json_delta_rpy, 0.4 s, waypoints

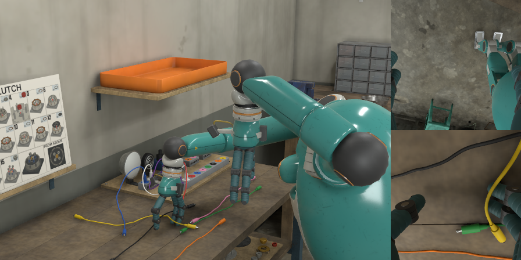R 537 -20 25, 7 17 -98, -39 -90 -19, 72, tips 0 -45 146, 12 44 146, -12 44 147. L 233 371 325, 0 0 -100, 0 -100 0, 126, tips 0 75 145, 12 -74 147, -12 -74 147. Base. Camera 58 1482 752, 24 -93 -26, -97 -25 0

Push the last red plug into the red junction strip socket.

{"right": {"position": {"x": 11.0, "y": 27.9, "z": 0.1}, "rotation": {"roll": 0.1, "pitch": -0.1, "yaw": 0.0}, "thumb": {"thumb_x": 0.0, "thumb_y": -0.1, "thumb_z": 0.0}, "index": {"index_x": 0.0, "index_y": -0.1, "index_z": 0.1}, "middle": {"middle_x": 0.0, "middle_y": 0.7, "middle_z": -0.7}}, "left": {"position": {"x": 0.4, "y": -0.6, "z": -0.1}, "rotation": {"roll": 0.0, "pitch": 0.1, "yaw": 0.1}}, "base": {"forward": -0.3, "left": 0.0, "turn_left": 0.0}}
